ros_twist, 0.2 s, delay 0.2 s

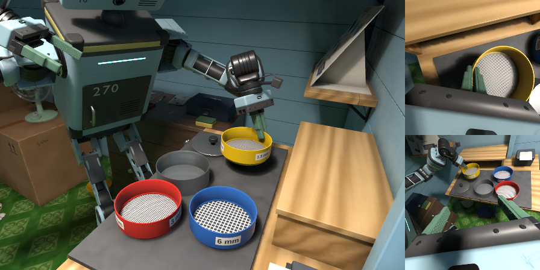R 347 -220 312, 51 67 -55, 78 -63 -4, 110. L 625 200 98, 47 -2 -88, -6 -100 -1, 4. Camera 1018 -389 437, -67 59 -45, 66 75 3

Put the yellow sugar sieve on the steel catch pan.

right_twist: {linear: {x: 0.000, y: 0.000, z: 0.000}, angular: {x: 0.00, y: 0.00, z: 0.00}}
right_gripper: {position: 0.110}
left_twist: {linear: {x: -0.041, y: -0.218, z: 0.050}, angular: {x: -0.01, y: 0.00, z: -0.42}}
left_gripper: {position: 0.000}
